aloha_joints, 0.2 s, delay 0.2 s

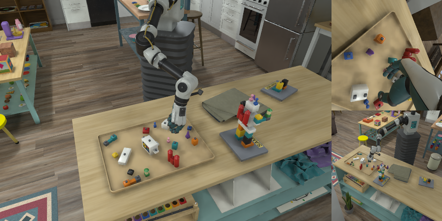R joints -12 64 71 51 -77 29, 205 -677 89, -59 19 -78, 49 -68 -54, 40, tips 15 19 125, 24 74 126, 7 74 125, -10 40 66, -22 39 60. Torso joints 453. Base. Camera 439 -1488 833, -24 75 -62, 95 30 -1
[-0.204, 1.118, 1.247, 0.884, -1.340, 0.510, 0.41, 0.015, 0.019, 0.125, 0.024, 0.074, 0.126, 0.007, 0.074, 0.125, -0.010, 0.040, 0.066, -0.022, 0.039, 0.060, 0.453, 0.000, 0.000, 0.000]

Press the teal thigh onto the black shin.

[-0.230, 1.110, 1.241, 0.772, -1.268, 0.838, 0.41, 0.015, 0.019, 0.124, 0.024, 0.074, 0.126, 0.007, 0.074, 0.125, -0.010, 0.040, 0.066, -0.021, 0.039, 0.059, 0.453, 0.000, 0.000, 0.000]
